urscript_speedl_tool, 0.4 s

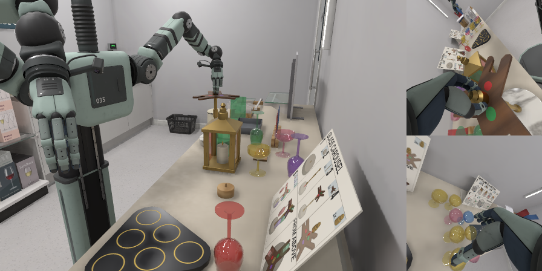R -214 164 396, -1 100 0, 46 0 -89, 81, tips 13 -10 103, 18 89 104, 3 90 105, -11 90 102. L 57 238 1322, 1 100 0, -7 1 100, 23, tips 13 -19 104, 20 -55 105, 6 -55 105, -8 -36 47. Base. Camera 513, 0 33 94, 100 1 0

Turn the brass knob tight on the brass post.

speedl(in_tool([-0.001, 0.000, 0.000, 0.00, 0.00, 0.00]), a=5) # right
rq_move(0) # right
set_thumb([0.000, 0.000, 0.000]) # right
set_index([0.000, 0.000, 0.000]) # right
set_middle([0.000, 0.000, 0.000]) # right
set_ring([0.000, 0.000, 0.000]) # right
speedl(in_tool([0.002, 0.000, 0.000, 0.00, 0.00, -0.03]), a=5) # left
rq_move(173) # left
set_thumb([-0.001, 0.016, 0.003]) # left
set_index([0.000, -0.010, 0.001]) # left
set_middle([0.000, -0.010, 0.002]) # left
set_ring([0.000, 0.000, 0.000]) # left
set_base([0.000, 0.000, 0.000])
